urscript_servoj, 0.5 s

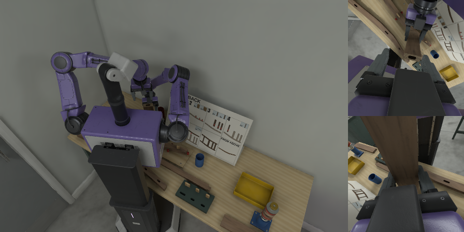R joints 120 -2 38 90 132 120 -7, 304 -51 329, -86 -20 -47, -21 98 -4, 54. L joints 148 15 80 112 -10 -98 130, 287 -26 515, 9 6 -99, 24 -97 -3, 80. Torso joints 824. Base. Camera -565 -343 1381, 64 11 -76, 14 -99 -3
servoj([2.0928, -0.0340, 0.6719, 1.5693, 2.3103, 2.0888, -0.1173]) # right
rq_move(109) # right
servoj([2.5917, 0.2611, 1.3898, 1.9492, -0.1669, -1.7161, 2.2668]) # left
rq_move(38) # left
set_torso([0.824])
set_base([0.000, 0.000, 0.0000])

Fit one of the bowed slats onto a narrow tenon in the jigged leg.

servoj([2.0208, -0.1078, 0.7276, 1.4266, 2.2871, 2.1662, -0.1792]) # right
rq_move(136) # right
servoj([2.5912, 0.2629, 1.3899, 1.9509, -0.1679, -1.7149, 2.2664]) # left
set_base([0.000, 0.000, -0.0001])
